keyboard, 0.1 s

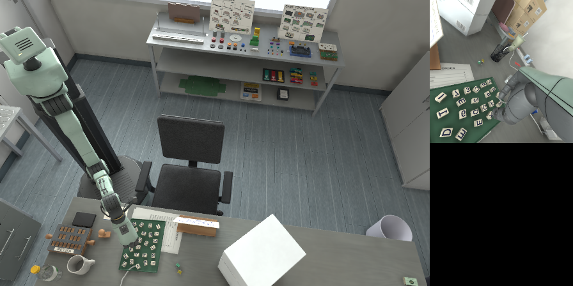R -340 1362 307, -7 100 -3, 52 1 -86, 14, tips 20 32 149, 21 79 150, 8 52 89, -13 49 80. Base. Camera 1500, 4 84 55, 100 -5 0

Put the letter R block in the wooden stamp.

> d12 f3 s6 k1 q7 j1
